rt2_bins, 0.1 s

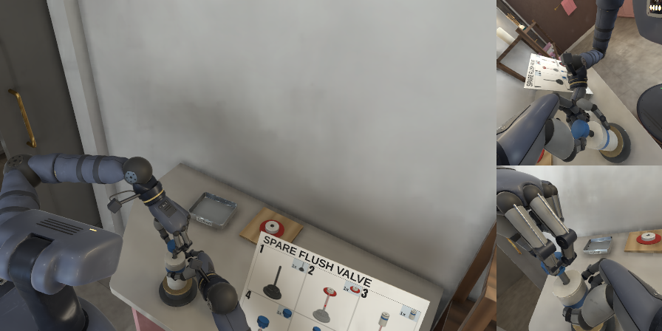R 413 83 113, -20 83 -52, 97 24 2, 32, tips 21 15 124, 15 78 125, 6 45 63, -10 41 57, -22 41 51. L 406 90 202, 1 0 -100, -2 100 0, 24, tips 8 -28 123, 24 -64 124, 6 -69 124, -10 -43 56, -22 -42 51. Base. Camera -128 -455 1078, 67 41 -63, 55 -84 4

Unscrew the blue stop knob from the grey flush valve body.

0 128 128 128 128 128 128 210 128 132 126 129 123 125 128 128 128 128 130 127 128 128 128 128 128 129 128 127 158 231 129 128 128 128 128 128 128 128 128 128 128 128 128 128 128 128 128 128
